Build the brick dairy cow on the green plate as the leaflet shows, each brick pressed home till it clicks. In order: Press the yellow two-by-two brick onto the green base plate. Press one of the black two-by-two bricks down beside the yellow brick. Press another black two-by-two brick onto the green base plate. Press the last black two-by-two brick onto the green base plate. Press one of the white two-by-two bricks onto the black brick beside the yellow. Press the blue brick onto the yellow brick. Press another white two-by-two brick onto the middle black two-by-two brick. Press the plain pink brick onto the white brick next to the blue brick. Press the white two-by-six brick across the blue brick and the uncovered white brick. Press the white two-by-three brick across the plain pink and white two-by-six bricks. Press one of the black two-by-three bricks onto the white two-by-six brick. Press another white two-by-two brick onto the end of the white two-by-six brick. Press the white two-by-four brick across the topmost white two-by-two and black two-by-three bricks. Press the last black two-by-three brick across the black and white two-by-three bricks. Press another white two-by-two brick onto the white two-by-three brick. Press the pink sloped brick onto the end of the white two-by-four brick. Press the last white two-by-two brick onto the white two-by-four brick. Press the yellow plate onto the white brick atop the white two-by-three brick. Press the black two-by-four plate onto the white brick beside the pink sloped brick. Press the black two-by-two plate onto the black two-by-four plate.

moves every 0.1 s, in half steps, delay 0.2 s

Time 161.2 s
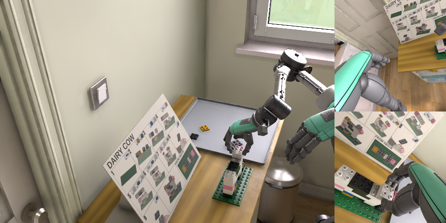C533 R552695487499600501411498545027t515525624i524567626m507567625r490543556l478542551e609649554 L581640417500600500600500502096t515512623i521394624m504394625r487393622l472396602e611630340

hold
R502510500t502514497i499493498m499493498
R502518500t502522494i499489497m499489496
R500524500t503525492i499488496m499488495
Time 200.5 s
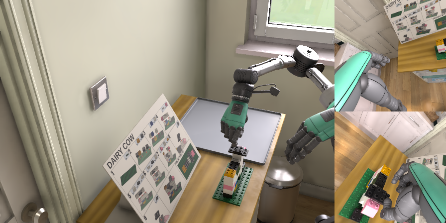C533 R551684486501600500455501411024t516520608i516575609m506544574r490540566l478539559e624648561 L581640417500600500600500502096t515512623i521394624m504394625r487393622l472396602e611630340

R554454558
R559478565t501496502
R557492563t500498500
R547500552t499499500
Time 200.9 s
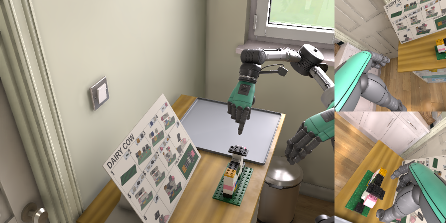C533 R558670494500600500455500411053t516501624i515594626m506544574r490540566l478539559e630649563 L581640417500600500600500502096t515512623i521394624m504394625r487393622l472396602e611630340

R535502537
R522500521
R510500509
hold
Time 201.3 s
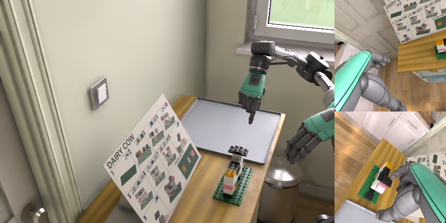C533 R568669504500600500455500411054t515500625i515594626m506544574r490540566l478539559e637660568 L581640417500600500600500502096t515512623i521394624m504394625r487393622l472396602e611630340

hold
hold
hold
hold
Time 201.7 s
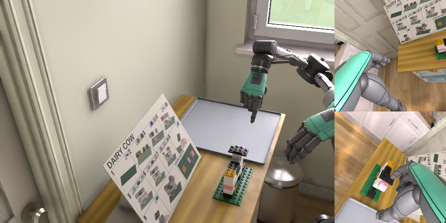C533 R569669505501600500455501411054t515500625i515594626m506544574r490540566l478539559e638661568 L581640417500600500600500502096t515512623i521394624m504394625r487393622l472396602e611630340

hold
hold
hold
hold
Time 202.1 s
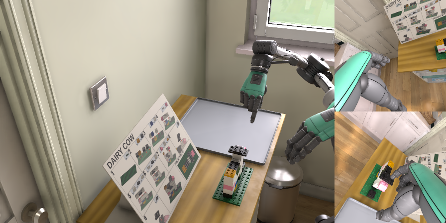C533 R569669505501600500455501411054t515500625i515594626m506544574r490540566l478539559e638661568 L581640417500600500600500502096t515512623i521394624m504394625r487393622l472396602e611630340

hold
hold
hold
hold
